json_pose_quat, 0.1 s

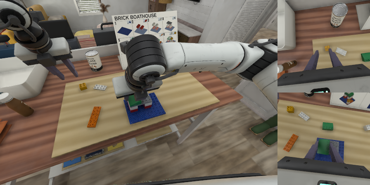R 417 -5 79, 44 10 -89, 22 -97 0, 47. L 526 272 120, 35 10 -93, 28 -96 0, 44. Base. Camera 145 -7 403, 66 -5 -75, -8 -100 0
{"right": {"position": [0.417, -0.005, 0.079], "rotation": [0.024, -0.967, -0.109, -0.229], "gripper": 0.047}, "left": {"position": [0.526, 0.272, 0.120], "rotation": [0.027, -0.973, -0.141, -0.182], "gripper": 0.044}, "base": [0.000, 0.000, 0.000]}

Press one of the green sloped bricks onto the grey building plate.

{"right": {"position": [0.417, -0.005, 0.059], "rotation": [0.024, -0.970, -0.110, -0.215], "gripper": 0.037}, "left": {"position": [0.528, 0.272, 0.119], "rotation": [0.027, -0.973, -0.141, -0.181]}}
